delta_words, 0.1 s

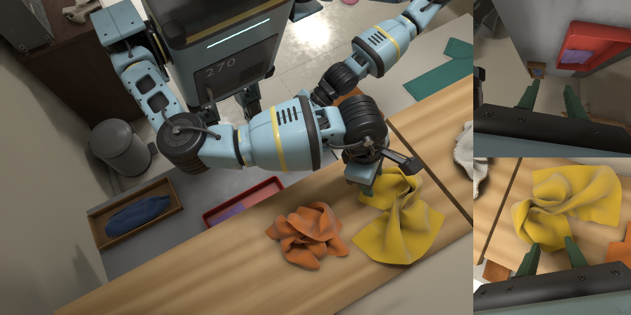R 262 629 190, 39 89 -22, -49 -1 -87, 46. L 112 809 411, -66 61 -43, 45 -14 -88, 45. Base. Camera 1045, -5 93 37, 100 6 0

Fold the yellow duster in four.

R right 1 down 1 tipaway 0 L right 0 B500500500
